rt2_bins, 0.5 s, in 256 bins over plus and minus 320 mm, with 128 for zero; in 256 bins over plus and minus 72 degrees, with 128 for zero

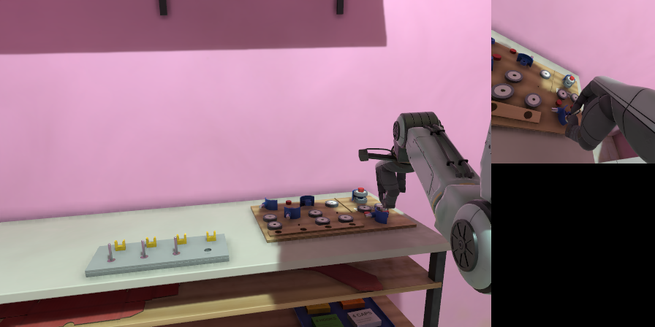R -43 -514 64, -4 -11 -99, -30 -95 11, 0, tips 22 43 128, 25 65 131, 8 52 83, -13 49 73. Base. Camera 385 254 378, -9 -97 -23, -99 10 -4

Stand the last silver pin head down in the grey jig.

0 182 136 129 129 128 157 255 128 128 128 128 128 128 128 128 128 128 128 128 128 128 128
